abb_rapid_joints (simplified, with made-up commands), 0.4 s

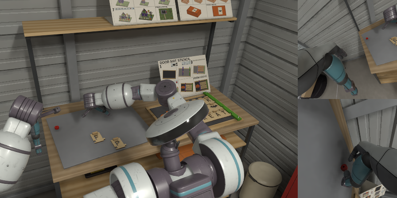R joints 138 4 -113 70 57 -91 55, 927 11 34, 1 -67 -74, 100 -1 2, 23, tips 24 28 133, 25 89 135, 8 54 93. L joints 28 85 60 130 90 -110 46, 455 476 303, 0 1 -100, -97 -26 0, 119, tips 21 14 152, 30 -130 154, 6 -130 154. Torso joints 284. Base. Camera -449 439 1021, 75 -40 -53, -44 -90 6
T_ROB_R: MoveAbsJ [138.3,4.0,-113.0,69.9,57.2,-90.5,54.7], v10, fine, tool0;
T_ROB_R: g_MoveTo 23.3;
T_ROB_R: Set_thumb [24.1,27.8,133.0];
T_ROB_R: Set_index [25.3,88.6,135.5];
T_ROB_R: Set_middle [8.4,54.2,93.3];
T_ROB_L: MoveAbsJ [28.0,84.9,60.5,129.8,89.8,-110.3,46.1], v10, fine, tool0;
T_ROB_L: g_MoveTo 119.0;
T_ROB_L: Set_thumb [21.4,13.5,151.9];
T_ROB_L: Set_index [29.9,-129.6,153.6];
T_ROB_L: Set_middle [5.8,-130.1,154.5];
Set_torso [284.0];
Set_base [0.0,0.0,0.0];

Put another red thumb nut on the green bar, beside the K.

T_ROB_R: MoveAbsJ [138.4,5.0,-113.1,71.8,56.3,-89.3,54.4], v20, fine, tool0;
T_ROB_R: g_MoveTo 23.4;
T_ROB_R: Set_thumb [24.6,27.8,132.9];
T_ROB_R: Set_index [25.3,87.6,134.5];
T_ROB_R: Set_middle [8.4,54.2,93.2];
T_ROB_L: MoveAbsJ [28.0,85.0,60.5,129.9,89.8,-110.2,46.2], v10, fine, tool0;
Set_base [0.0,0.1,0.0];
